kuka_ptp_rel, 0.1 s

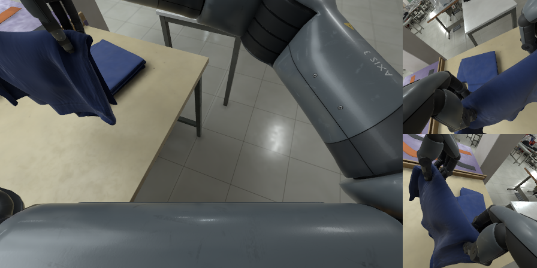R joints 101 4 -56 79 73 -91 68, 448 280 336, -24 -2 -97, 87 45 -22, 4, tips 17 41 121, 25 62 124, 6 61 124, -13 57 121. L joints 55 124 -44 115 114 -70 16, 451 461 337, -24 0 -97, -97 -2 24, 4, tips 17 -40 122, 25 -61 125, 6 -61 125, -13 -56 121. Torso joints 628. Base. Head 0 62. Camera 115 0 563, 47 0 -88, 0 -100 0

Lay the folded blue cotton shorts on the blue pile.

R: PTP_REL {A1 0.01, A2 0.02, A3 0.01, A4 0.09, A5 -0.01, A6 -0.03, A7 0.06}
R: GRIP(0.0)
L: PTP_REL {A1 0.03, A2 0.11, A3 -0.03, A4 0.06, A5 0.07, A6 0.04, A7 -0.03}
L: GRIP(0.0)
SET_base({forward 28.1, left 0.3, turn_left 1.34})
